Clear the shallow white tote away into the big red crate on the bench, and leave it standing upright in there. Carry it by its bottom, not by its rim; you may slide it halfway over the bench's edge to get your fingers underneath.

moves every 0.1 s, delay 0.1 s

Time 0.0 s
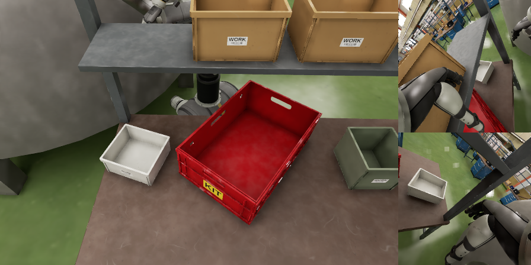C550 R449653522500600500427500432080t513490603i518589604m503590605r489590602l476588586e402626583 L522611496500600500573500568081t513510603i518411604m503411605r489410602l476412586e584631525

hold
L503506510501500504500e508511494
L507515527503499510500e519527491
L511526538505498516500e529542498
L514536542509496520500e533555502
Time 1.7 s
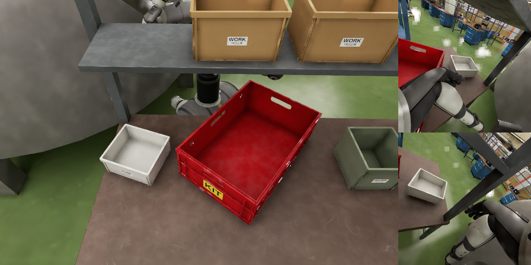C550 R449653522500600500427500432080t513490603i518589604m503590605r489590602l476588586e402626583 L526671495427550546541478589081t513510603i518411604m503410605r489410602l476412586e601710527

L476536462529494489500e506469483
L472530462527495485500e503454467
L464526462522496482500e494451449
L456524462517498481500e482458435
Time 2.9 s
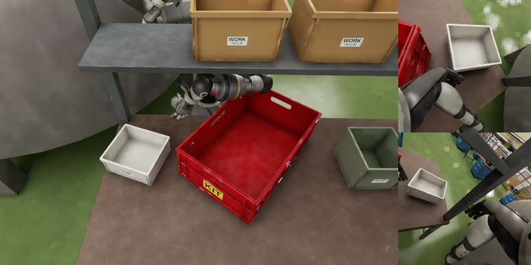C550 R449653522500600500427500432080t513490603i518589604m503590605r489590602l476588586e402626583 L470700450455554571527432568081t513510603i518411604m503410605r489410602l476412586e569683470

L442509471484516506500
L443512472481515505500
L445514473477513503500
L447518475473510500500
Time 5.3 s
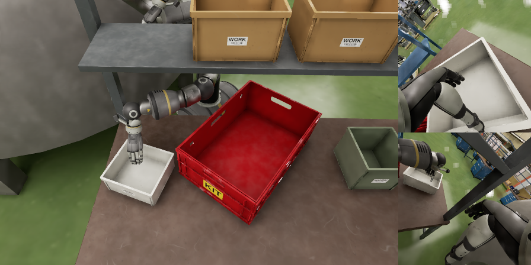C550 R449653522500600500427500432080t513490603i518589604m503590605r489590602l476588586e402626583 L431726407500598521503479598081t513510603i518411604m503410605r489410602l476412586e504680457

L508500487500490500500
hold
hold
hold
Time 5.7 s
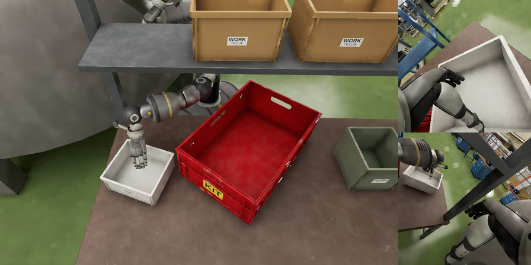C550 R449653522500600500427500432080t513490603i518589604m503590605r489590602l476588586e402626583 L434726403498598521491479597081t513510603i518411604m503410605r489410602l476412586e502680458

L501513498500499500500
L502527496500497500500
L504537496500496500500
L504538497500496500500
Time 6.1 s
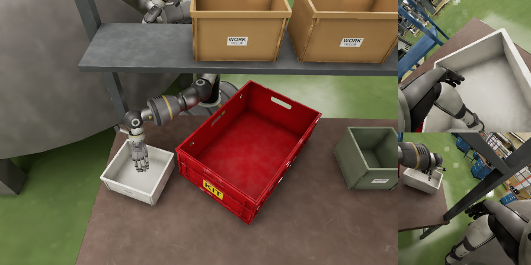C550 R449653522500600500427500432080t513490603i518589604m503590605r489590602l476588586e402626583 L435735401497598521487479597081t513510603i518411604m503410605r489410602l476412586e501685458

L506537502500497500500e503514500
L505533508499498500500e507511499
L505523515e514507497
L504512523499501499500
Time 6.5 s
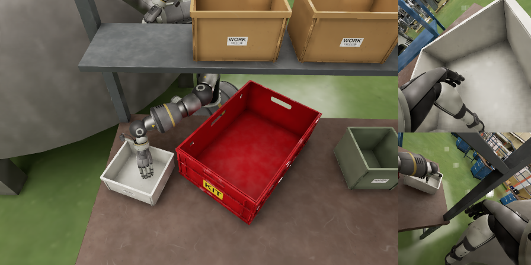C550 R449653523500600500427500432080t513490603i518589604m503590605r489590602l476588586e402626583 L437748404497598520484480597081t513510603i518411604m503410605r489410602l476412586e503689458

L503503530497503499500
L502498537496505500500
L502497541495506500500
L501497541494507499500
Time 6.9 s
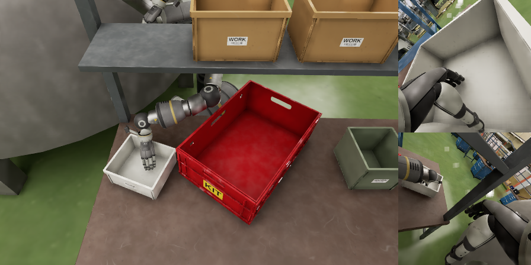C550 R449653523500600500427500432080t513490603i518589604m503590605r489590602l476588586e402626583 L438749419498599514490486599081t513509604i518411604m503410605r489410602l476412586e513689456

L503497540494507499500e514495499
L506497539494508500500t499502499e514494499
L509497535494507500500
L508498529495506500500t499503499
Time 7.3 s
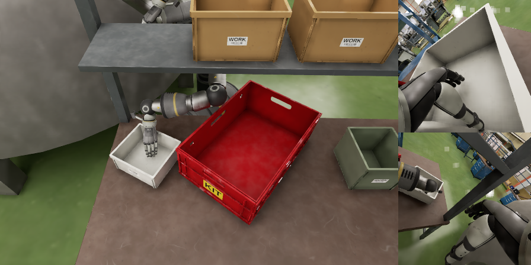C550 R449653522500600500427500432080t513490603i518589604m503590605r489590602l476588586e402626583 L440748434500600506500494600081t513509604i518411604m503410605r489410602l476412586e518688455

L507498523496505500500
L506499519496504499500t500503499
L504499511498503500500
L501500504
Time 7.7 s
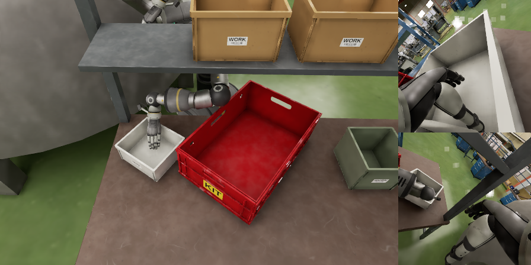C550 R449653523500600500427500432080t513490603i518589604m503590605r489590602l476588586e402626583 L443747443500600499507501600081t513511603i518411604m503410605r489410602l476412586e522688455

L500500500500500500500
hold
Lt500499500
L500500500
R501498500 L500501500t500498501
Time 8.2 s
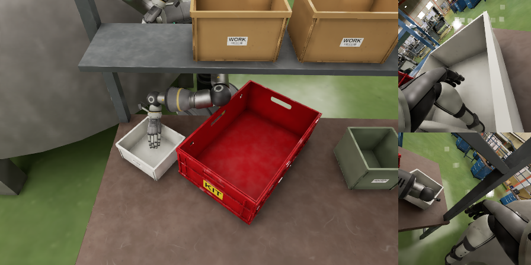C550 R449653522500600500427500432080t513490603i518589604m503590605r489590602l476588586e402626583 L443747443500600499507501600081t513512602i518411604m503410605r489410602l476412586e522688455

R501496501e500500498 L500502500e498496502
R501493501e501499498 Le498494504
R501491502e502497500 Le498493505
R501490501499500501500e503495502 L500502500e498493506
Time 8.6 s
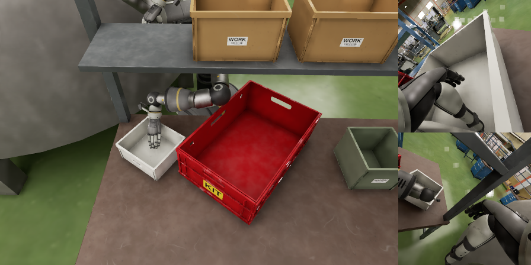C550 R450651523500600500427500432080t513490603i518589604m503590605r489590602l476588586e403625583 L443747443500600499507501600081t513510603i518411604m503410605r489410602l476412586e522686456

R501488500e504493503 Le498492508
R501486500e505491505 Le498490509
R501484501e506489506 L501501501e497489510
R500483501e507488508 Le497488512
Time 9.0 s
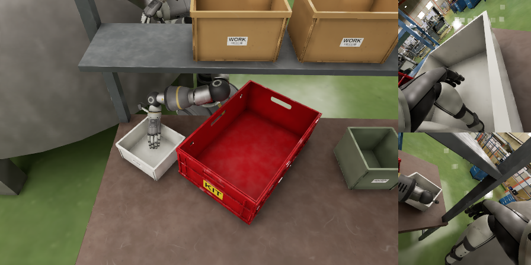C550 R450645523499600499427499432080t513490603i518589604m503590605r489590602l476588586e405621585 L443747443500600499507501600081t513510603i518411604m503410605r489410602l476412586e521681460

R499482500e507486509 Le496488513
R500481500e508485509 Le495487514
R500480500e509484509 Le495487515
R500479499e509482509 Le494487515
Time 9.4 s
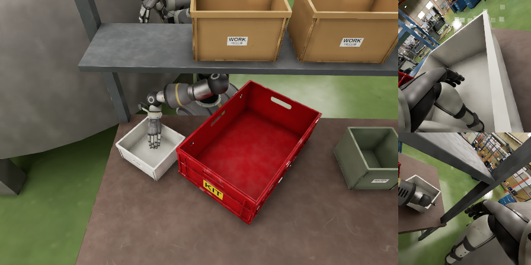C550 R450636524499600499427499432080t513490603i518589604m503590605r489590602l476588586e409615589 L443748443500600499507501600081t513510603i518411604m503410605r489410602l476412586e520676466

R500479500e509482509 Le494489515
R499478500e509482508 Le494490515
R499478499e508482508 Le494490515
R499478499e508482507 Le494490515
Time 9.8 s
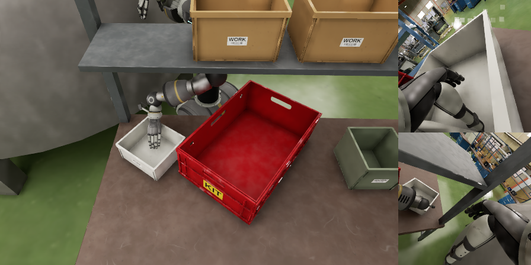C550 R450627524499600499427499432080t513490603i518589604m503590605r489590602l476588586e413607592 L443748443500600499507501600081t513510603i518411604m503410605r489410602l476412586e517671473

R499479499e508482506 Le494490515
R499480499e507482506 L500500500e493491515
R499481499e506482505 L500499500e493491515
R499482499e505482504 Le493491515
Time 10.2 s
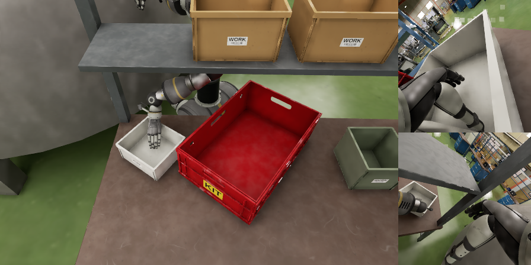C550 R450619523499600499427499432080t513490603i518589604m503590605r489590602l476588586e415601594 L443748443500600499507501600081t513510603i518411604m503410605r489410602l476412586e515668478

R499483499e504482504 Le492492515
R499484499e504483503 L500500500e493493514
R499485499501500499500e503485502 Le494494511
R499487499e502488501 Le495495509
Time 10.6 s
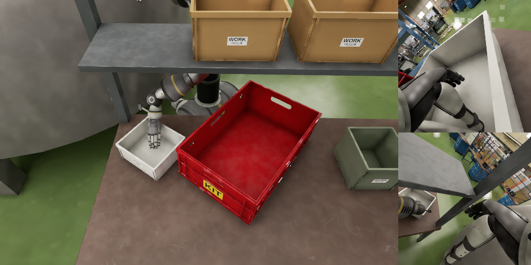C550 R450610523499600499427499432080t513490603i518589604m503590605r489590602l476588586e417591596 L443748443500600499507501600081t513510603i518411604m503410605r489410602l476412586e511663485

R499489499e501490501 Le496496508
R500490500e501491501 L500498500e496496506
R500492500e500494500 Le497497504
R500495500e500496500
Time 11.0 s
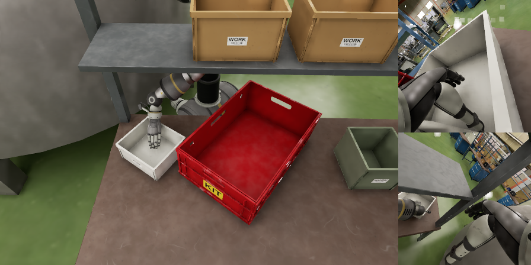C550 R449606523500600500427500432080t513490603i518589604m503590605r489590602l476588586e418588596 L443747443500600499507501600081t513510603i518411604m503410605r489410602l476412586e509662488

Re500498500
hold
R500499500
hold
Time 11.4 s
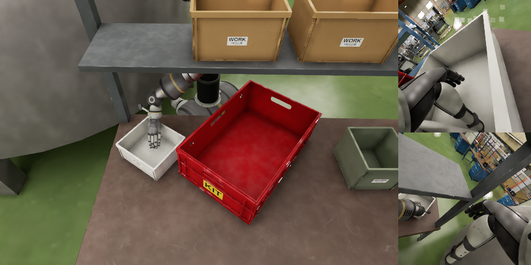C550 R449605522500600500427500432080t513490603i518589604m503590605r489590602l476588586e418587596 L443748443500600499507501600081t513510603i518411604m503410605r489410602l476412586e509662488

R500499500
hold
hold
Le505508501
Le508515502
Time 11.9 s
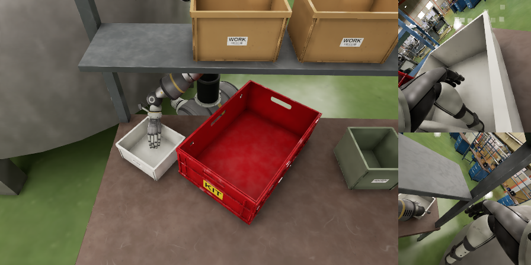C550 R449605522500600500427500432080t513490603i518589604m503590605r489590602l476588586e418587596 L443747443500600499507501600081t513510603i518411604m503410605r489410602l476412586e510663489

Le509516503
Le507515503
Le506515504
Le506515504
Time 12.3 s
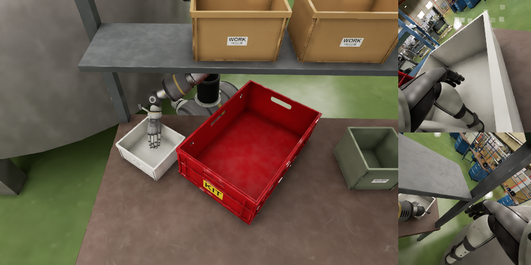C550 R449605522500600500427500432080t513490603i518589604m503590605r489590602l476588586e418587596 L443747443500600499507501600081t513510603i518411604m503410605r489410602l476412586e513670490

Le505515505
Le504515506
hold
Le501506503
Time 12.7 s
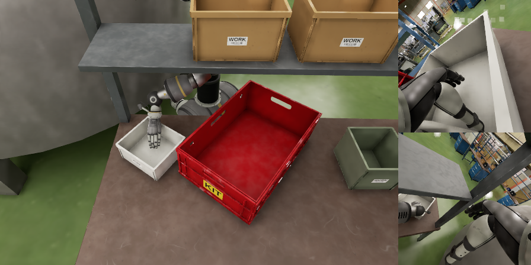C550 R449605522500600500427500432080t513490603i518589604m503590605r489590602l476588586e418587596 L443747443500600499507501600081t513510603i518411604m503410605r489410602l476412586e515675492

hold
hold
hold
L512501489502503500500
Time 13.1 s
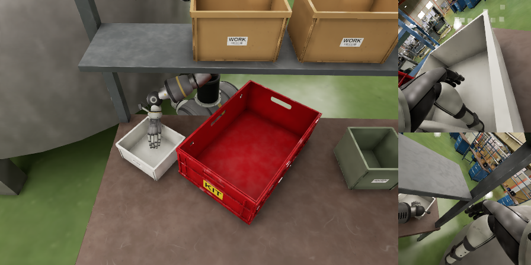C550 R449605522500600500427500432080t513490603i518589604m503590605r489590602l476588586e418587596 L443747443500600499507501600081t513510603i518411604m503410605r489410602l476412586e515676493

L525502480503505500500
L535502480505506499500
L537502490506508499500
L535502508505507499500
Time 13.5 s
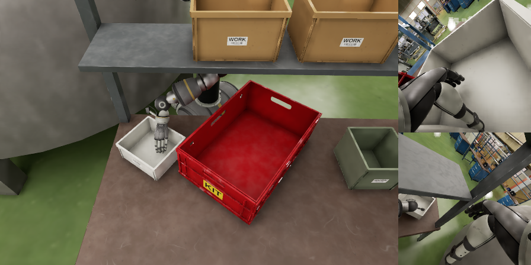C550 R449605522500600500427500432080t513490603i518589604m503590605r489590602l476588586e418587596 L454748437501600504515495599081t513509604i518411604m503410605r489410602l476412586e523675489

L532502525504506499500e545496491
L530502535503505499500t499502499e543495493
L528501537503504500500e539495496
L527501537503504499500t499503499
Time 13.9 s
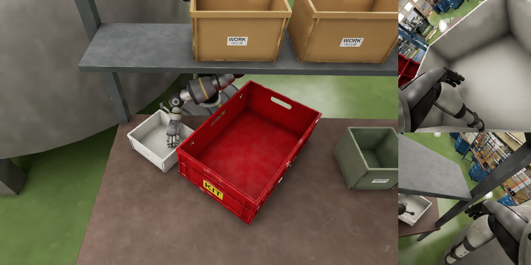C550 R449605522500600500427500432080t513490603i518589604m503590605r489590602l476588586e418587596 L469749450502599510524490597081t513509604i518411604m503410605r489410602l476412586e546673485

L526501535503504499500
L527502535503504499500t499503499
L527501534503504499500t499503499
L527501534503504499500
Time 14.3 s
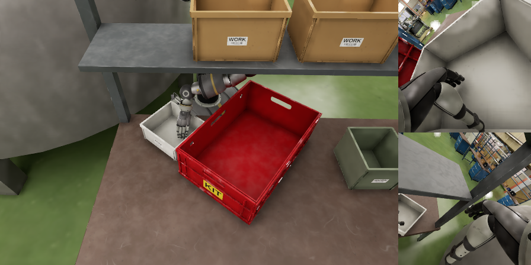C550 R449605522500600500427500432080t513490603i518589604m503590605r489590602l476588586e418587596 L479749463504599513529486595081t513510603i518411604m503410605r489410602l476412586e556672486

L526501534503504499500t498503499
L525501534503503499500e522492502
L524502532503503499500e519492502
L521502528502503499500e517494503
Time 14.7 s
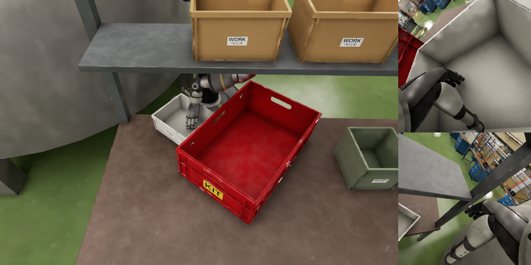C550 R449605522500600500427500432080t513490603i518589604m503590605r489590602l476588586e418587596 L492750479507598517534482592081t512511603i518411604m503410605r489410602l476412586e569668487

L518501524502503500500
L515500519501502500500t500501500
L511499514501501499500
L502494504501501499500
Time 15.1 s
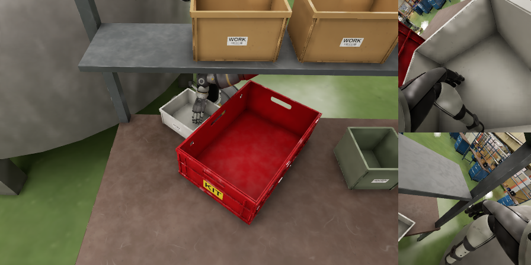C550 R449605522500600500427500432080t513490603i518589604m503590605r489590602l476588586e418587596 L498750488508598519537480591081t512511603i518411604m503410605r489410602l476412586e574667488

L495486494t500501500
L492477490t501500500
L494471492
L496468495t501498501
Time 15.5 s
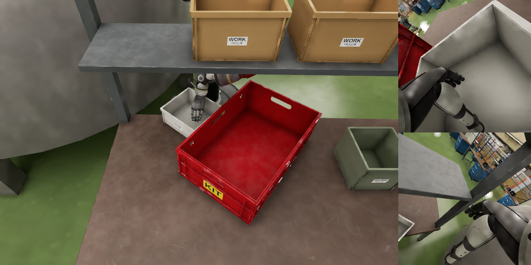C550 R449605522500600500427500432080t513490603i518589604m503590605r489590602l476588586e418587596 L496741485508598519537479591081t512512603i518411604m503410605r489410602l476412586e575663487

L497466497
L498468498
L499471499
L500483500
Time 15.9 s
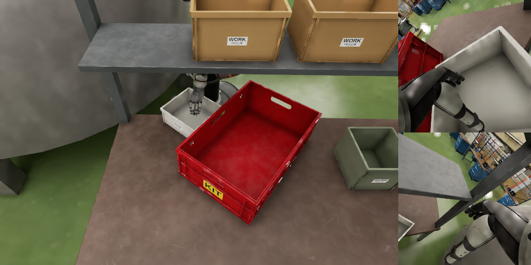C550 R449605522500600500427500432080t513490603i518589604m503590605r489590602l476588586e418587596 L495729484508598519537479591081t513510603i518411604m503410605r489410602l476412586e576659486

L500494500
hold
hold
hold
Lt514493502i501494498m500497500
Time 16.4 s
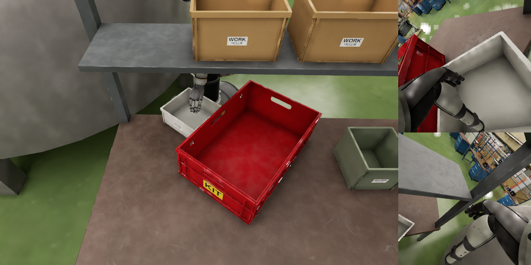C550 R449605522500600500427500432080t513490603i518589604m503590605r489590602l476588586e418587596 L495726484508598519537479591081t513510603i518411604m503410605r489410602l476412586e577657486

Lt540468497i502483491m500486497r499494498l499499499
Lt550442483i503476485m500477493r498483492l496495497
Lt534424466i504474479m500471487r497478488l493490492
Lt500428460m500477487r497477484l492487488
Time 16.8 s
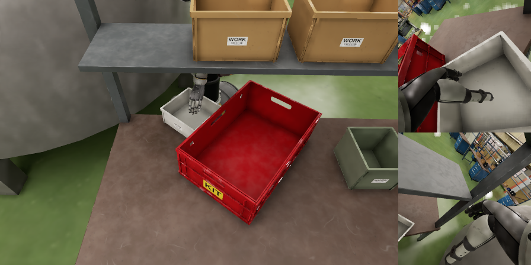C550 R449605522500600500427500432080t513490603i518589604m503590605r489590602l476588586e418587596 L495726484508598519537479591068t558474597i520394595m503393601r488400598l475411585e577657486

Lt482453472r498486490l493487487
Lm500492492r499492493l496492492
Lt491494498m500495494r499495495
L498500499499502501500t496498500l499499498
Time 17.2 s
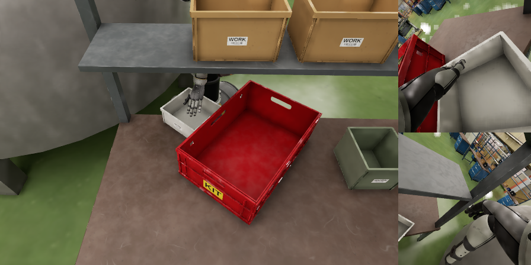C550 R449605522500600500427500432080t513490603i518589604m503590605r489590602l476588586e418587596 L495726484508598519537479591024t549415563i522382585m503374589r486381585l467397573e577657486

L490501495495509503500
L482502491491518506500
L477502489489525509500t499499499e500498499
L475502488488529512500
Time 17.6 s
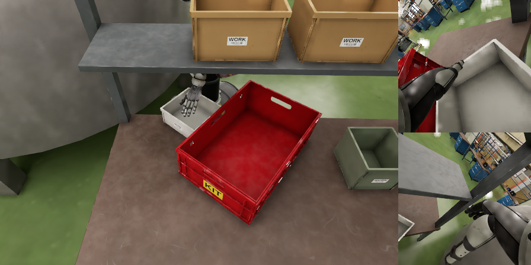C550 R449605522500600500427500432080t513490603i518589604m503590605r489590602l476588586e418587596 L490726481505599509554490584024t547413563i522382585m503371585r485378582l466397572e577658486

L477502489489530513500
L481503491489531513500
L484502494489532514500
L488501498488531514500
